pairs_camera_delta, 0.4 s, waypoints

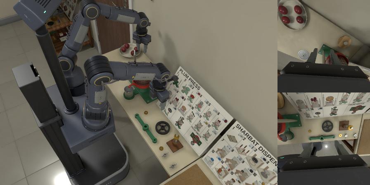R 100 52 1239, 1 63 78, 52 66 -54, 74. L 20 -282 1556, 1 64 77, 83 43 -37, 43. Base. Camera 1236, -1 -63 -78

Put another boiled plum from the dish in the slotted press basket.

L: position x=-43 y=-53 z=+132 rotation rx=+0.1 ry=-14.0 rz=-17.3 | base forward=+0 left=+0 turn_left=+0.0
